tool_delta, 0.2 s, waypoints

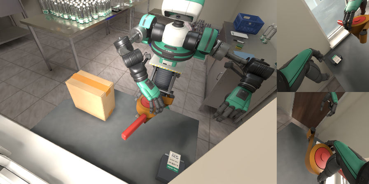R 83 461 379, -7 100 -2, 85 5 -52, 96, tips 0 -10 121, 23 108 122, 4 105 123, -14 97 121, -30 82 110. L 384 442 328, -16 99 -5, 62 13 78, 47, tips 15 -16 124, 23 -77 125, 6 -78 125, -10 -41 66, -22 -39 60. Base. Camera 792, 6 72 70, 100 -8 0

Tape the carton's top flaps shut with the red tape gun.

R500500498500500500491t497535502i498492502m500489501r502489501l504493500 L500500500500500500499t500500500i500501500r500500500l500500500 B500500500
